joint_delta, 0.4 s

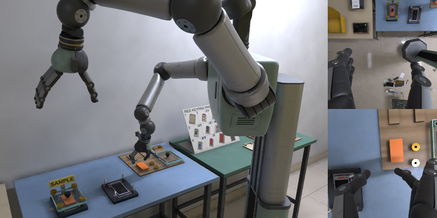R joints 82 48 -125 109 -64 -38 -60, 442 -357 882, 20 -32 -92, -84 -54 0, 53, tips 0 -36 145, 23 98 133, 0 35 146, -23 103 129. L joints 143 37 -124 86 -79 39 164, 591 258 1387, 20 -17 -97, -87 -49 -9, 126, tips 0 76 145, 23 -74 147, 0 -74 147, -23 -74 147. Torso joints 882. Base. Camera 337 1012 1588, -2 -96 -29, -100 1 1

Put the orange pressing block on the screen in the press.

R421562505466575384398499t500500500i500505495m500501500r500500500 L499499499497500501498500 B500500500
